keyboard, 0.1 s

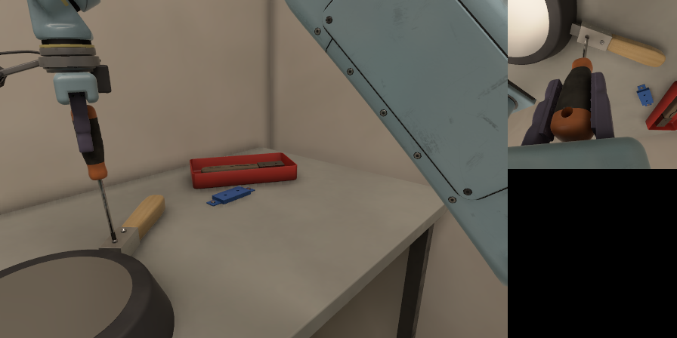R -236 100 461, 0 100 0, -48 0 88, 31. Camera 293, 0 31 95, 100 1 0

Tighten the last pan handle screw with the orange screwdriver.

> x31
